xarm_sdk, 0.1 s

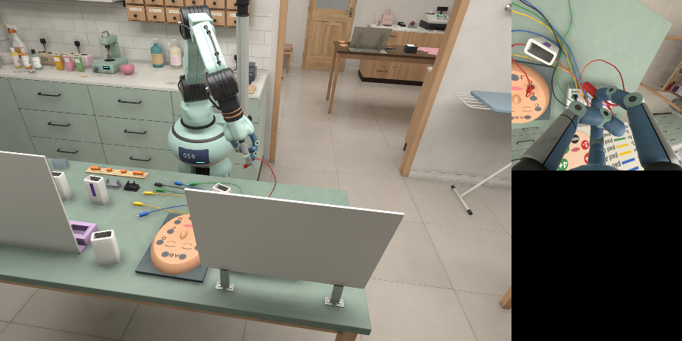R 472 313 240, -4 31 -95, 26 92 29, 15, tips 0 28 102, 8 3 144, -8 5 145. Base. Camera 1332 417 755, -84 -8 -54, -12 99 4
arm.set_servo_cartesian([472.2, 313.3, 240.3, 163.1, -6.9, 166.2])
arm.set_gripper_position(87)
arm.move_thumb(0.0, 28.3, 102.2)
arm.move_index(7.6, 3.3, 143.8)
arm.move_middle(-8.1, 4.6, 144.7)
base.move(0.0, 0.0, 0.0)

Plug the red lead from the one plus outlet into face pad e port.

arm.set_servo_cartesian([533.0, 304.7, 224.1, 152.6, -6.0, 169.8])
arm.set_gripper_position(0)
arm.move_thumb(0.0, 28.2, 101.7)
arm.move_index(-2.2, 2.3, 139.8)
arm.move_middle(1.5, 3.5, 140.0)
base.move(-0.1, 0.1, 0.0)
